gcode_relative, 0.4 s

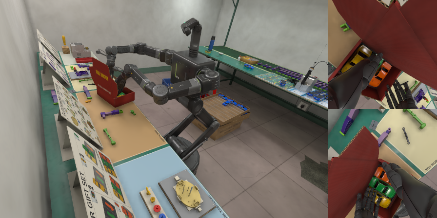R 498 -338 146, 9 86 -51, 26 -51 -82, 32, tips 55 104 74, 27 143 96, 8 160 93, -23 142 100, -39 121 88. L 492 -303 138, 23 -93 -30, -29 -36 89, 29, tips 56 -104 74, 27 -144 97, 4 -153 102, -19 -146 93, -40 -123 85. Base. Camera 847 877 720, -50 -68 -54, -84 52 12

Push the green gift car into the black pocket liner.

T1 G91 G1 X9.8 Y2.7 Z3.2 A-2.0 B8.2 C-0.1 S16.9
T1 M100 (middle) -2.8 -0.4 0.1
T1 M100 (ring) 3.0 1.1 -3.7
T1 M100 (little) 0.8 0.1 -0.2
T2 G91 G1 X0.4 Y0.1 Z-0.2 A0.0 B0.0 C0.0 S30.4
T2 M100 (ring) 1.0 0.0 2.6
